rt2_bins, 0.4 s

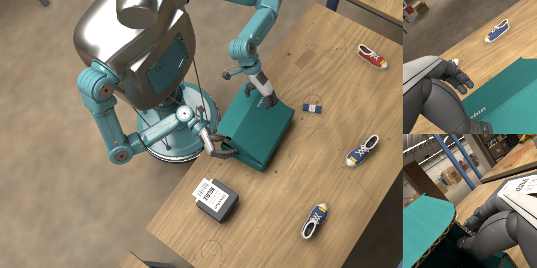R 495 -102 910, 86 47 -21, 48 -88 1, 1, tips 15 38 124, 21 54 125, 4 54 126. L 487 63 1030, -7 -19 -98, -100 -3 8, 63, tips 15 -8 124, 21 -86 125, 4 -86 125. Base. Camera 799 -419 2398, -28 19 -94, 80 59 -12

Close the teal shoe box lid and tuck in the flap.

0 128 128 128 128 128 128 255 129 128 128 128 129 128 128 128 128 124 112 120 161 132 115 88 128 128 128 128 128 128 128 128 128 128 128 128
